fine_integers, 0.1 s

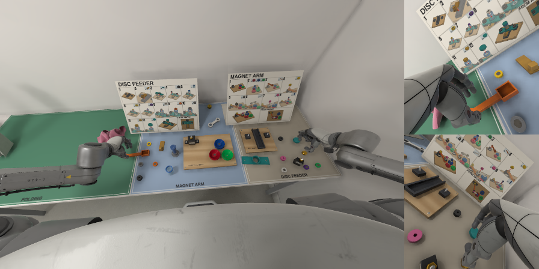R 419 -566 67, 0 1 -100, 99 10 0, 21, tips 15 25 122, 17 77 124, 7 47 80, -11 43 71. L 465 354 52, 0 0 -100, -100 -7 0, 39, tips 14 -23 134, 26 -78 135, 7 -79 135, -11 -43 72. Base. Head -5 57. Camera 123 -7 694, 54 -5 -84, -9 -100 0
41899,-56597,6682,-21027,-23311,-99,2099,1541,2459,12222,1717,7679,12363,708,4677,8007,-1075,4314,7108,46509,35422,5207,-22926,21449,3,3912,1407,-2312,13399,2575,-7828,13530,670,-7861,13490,-1078,-4349,7173,0,0,0,-875,9944

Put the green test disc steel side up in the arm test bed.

37586,-59976,6377,-21524,-22839,-96,2073,1503,2420,12212,1694,7612,12376,711,4671,8004,-1078,4302,7156,46518,35422,5199,-22922,21444,13,3938,1404,-2283,13482,2580,-7864,13534,671,-7868,13486,-1079,-4423,7127,-2,-3,-4,-865,9940
